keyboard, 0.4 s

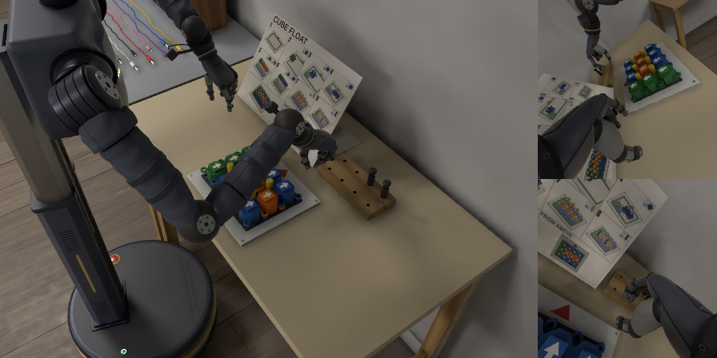R 123 977 964, 0 100 0, 82 0 57, 33, tips 15 23 124, 24 71 125, 6 71 125, -10 41 65, -22 39 59. L -145 960 1194, 0 100 0, -73 0 69, 41, tips 15 -8 125, 15 -85 125, 6 -43 74, -10 -40 66, -21 -39 60. Camera 1089, 0 74 68, 100 0 0

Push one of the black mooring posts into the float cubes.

R> d103 s5 ring 0 0 1 little 0 0 1
